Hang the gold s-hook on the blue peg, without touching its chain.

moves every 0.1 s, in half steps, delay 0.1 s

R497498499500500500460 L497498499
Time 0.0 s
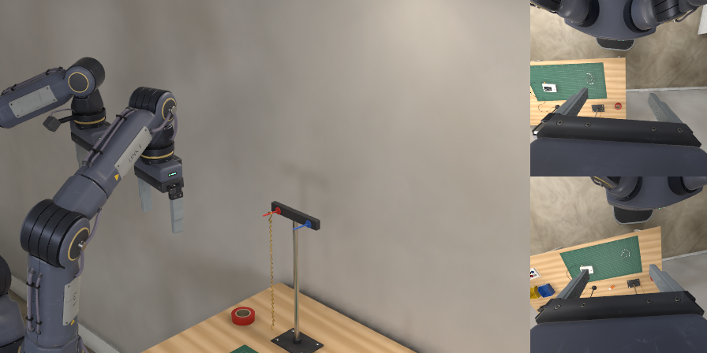C524 R448690637500600500442500581110e412664575 L408689683500600500442500581110e337661694

R500502506501500497460
R508506518504500494460 L497500499
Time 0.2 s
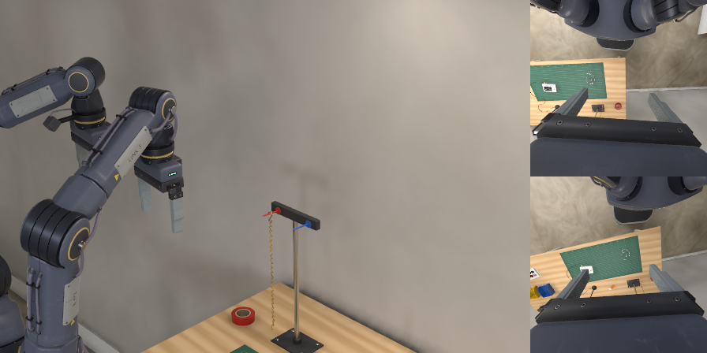C524 R448690637500600500442500581110e412664575 L408689683500600500442500581110e337661694

R519512540509498490500
R529516560512496487460
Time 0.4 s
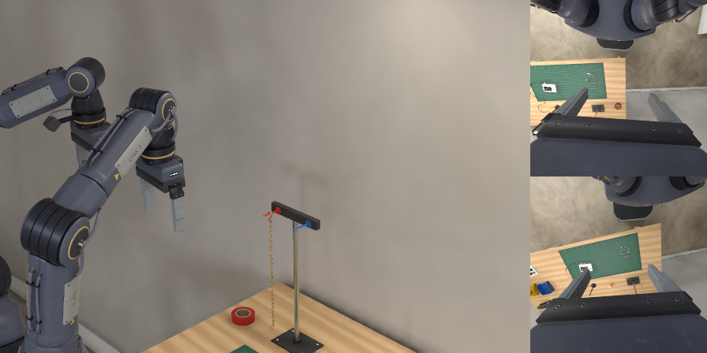C524 R450691639503600502441500581097e412664576 L408689683500600500442500581110e337661694

R536522578516496481460
R544528590519498477460
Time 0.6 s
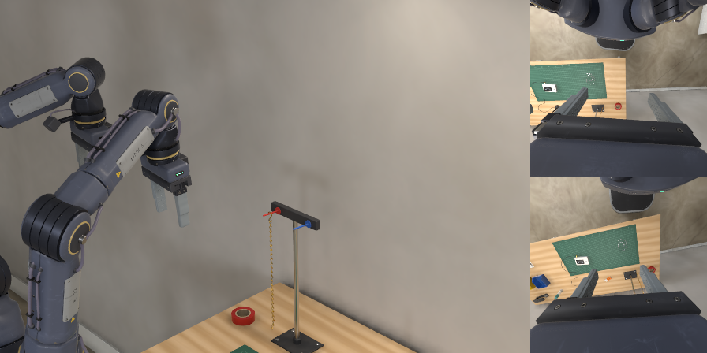C524 R454693647509599507440500580069e412663579 L408689683500600500442500581110e337661694

R548530597521496476471
R549530599522496476500
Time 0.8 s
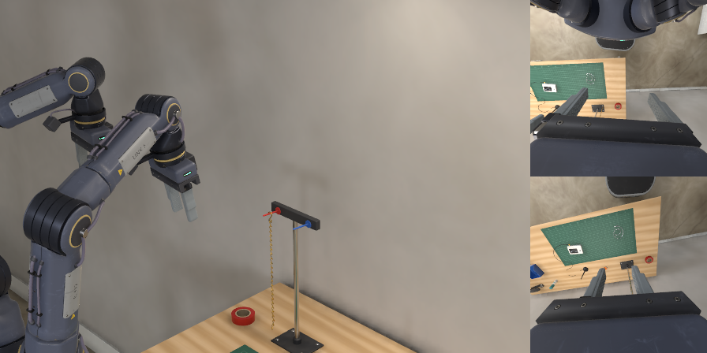C524 R459696657517598514439499579040e412662583 L408689683500600500442500581110e337661694

R549530599522496474500
R550530596522496474500
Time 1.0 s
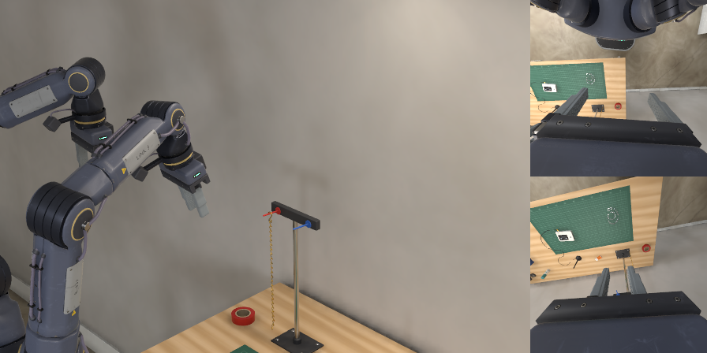C524 R465700668525594522438499578032e412662588 L408689683500600500442500581110e337661694

R551532598522494474500
R551532598524494473500
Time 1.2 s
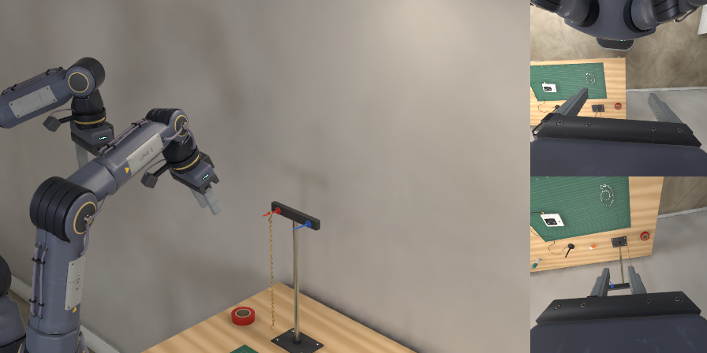C524 R471703679534590529437499577032e412661593 L408689683500600500442500581110e337661694

R551532593522496476500
R550532590522496476500e501506560
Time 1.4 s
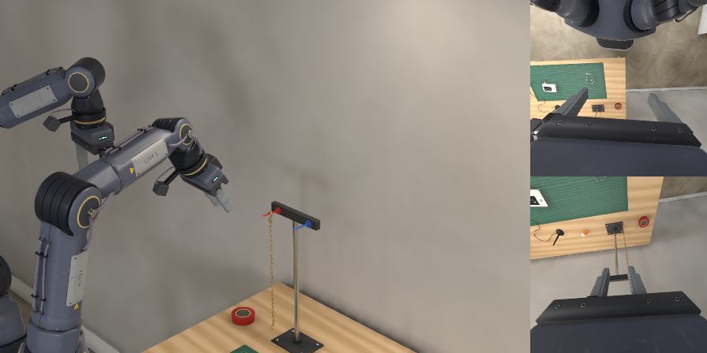C524 R477707689541584536435499576032e413662599 L408689683500600500442500581110e337661694

R549532582521496476500
R546534574519496477500
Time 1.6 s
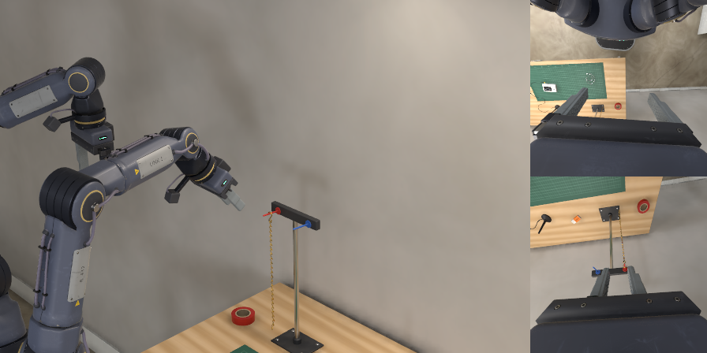C524 R482711699548577543434499575032e413662605 L408689683500600500442500581110e337661694

R538530556517496482500
R529524540514498486500
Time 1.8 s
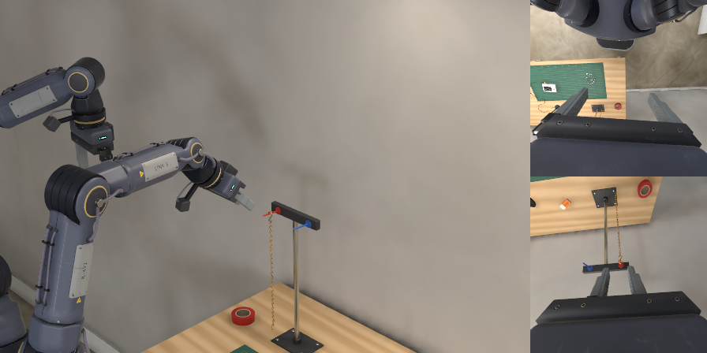C524 R487715706553570548433500574032e414663612 L408689683500600500442500581110e337662694

R519516525509498490500
R509508511
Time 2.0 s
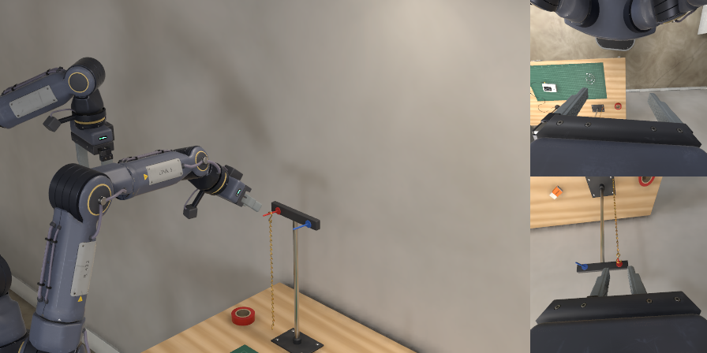C524 R491718710555566551432500574032e415664616 L408689683500600500442500581110e337662694

R503502503503500497500
hold
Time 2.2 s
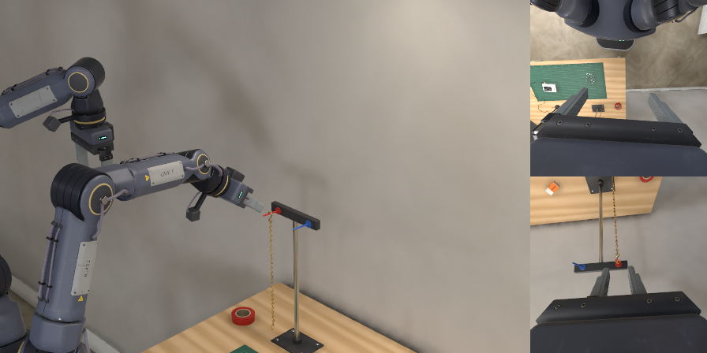C524 R492718711556565552432500573032e415665617 L408689683500600500442500581110e337662694

hold
R499498498
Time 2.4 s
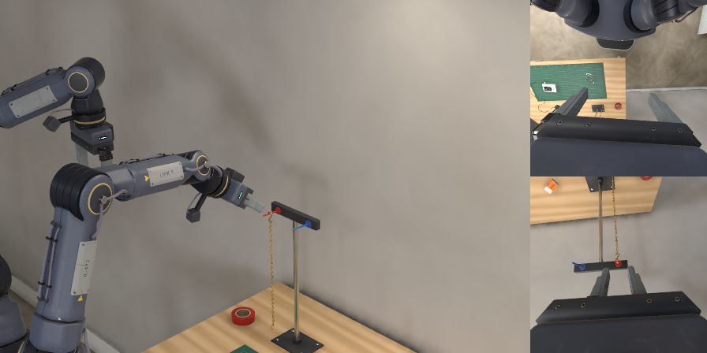C524 R492718711557564552432500573032e415665617 L408689683500600500442500581110e337662694

hold
hold
R498498496
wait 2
R500498500500500500493
R507506506
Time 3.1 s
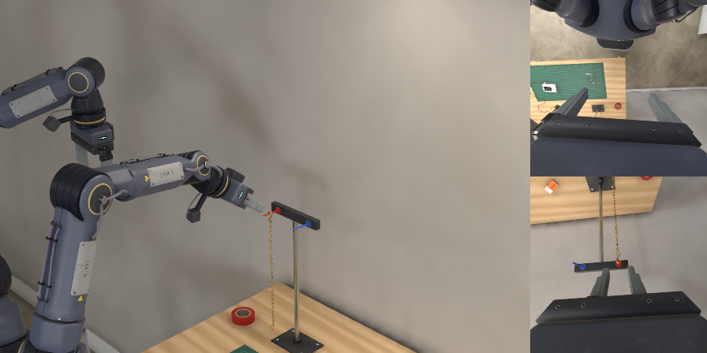C524 R492718711556564552432500573032e415665617 L408689683500600500442500581110e337662694

R513514512
R523522519
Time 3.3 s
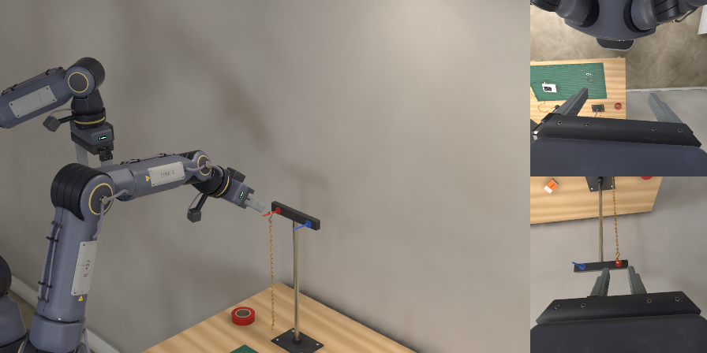C524 R492719712556564552432500573032e416665618 L408689683500600500442500581110e337662694

R527526524
R525528524500498500500
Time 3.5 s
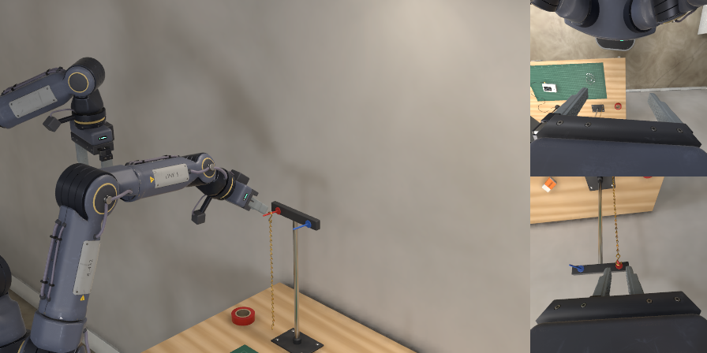C524 R495721714556564552432500573025e418667621 L408689683500600500442500581110e337662694

R523524519
R516518513
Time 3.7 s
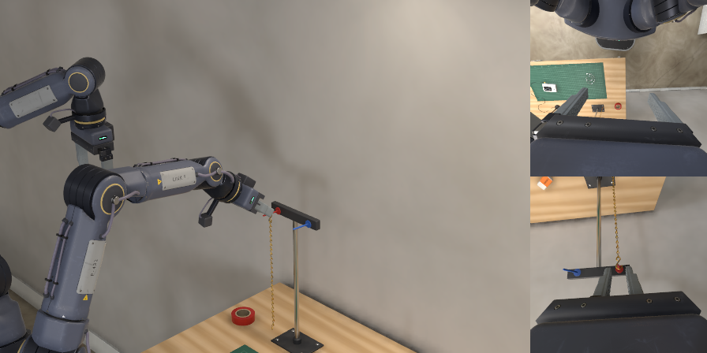C524 R498725717556564552432500573025e420669624 L408689683500600500442500581110e337662694

R510512509
R504504505
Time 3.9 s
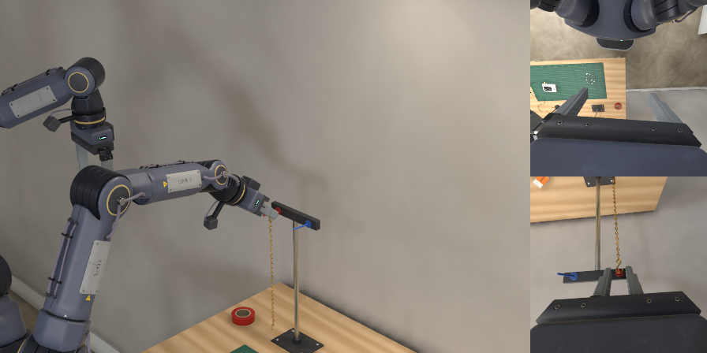C524 R500727718556564552432500573025e422670627 L408689683500600500442500581110e337662694

hold
hold
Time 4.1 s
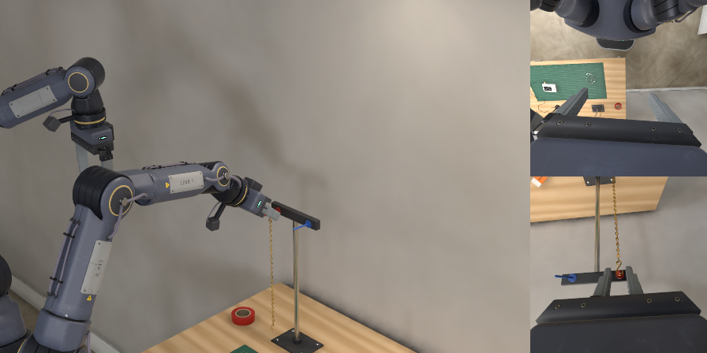C524 R501728719556564552432500573025e423671627 L408689683500600500442500581110e337662694

hold
R497498499500500500497
R496498500
hold
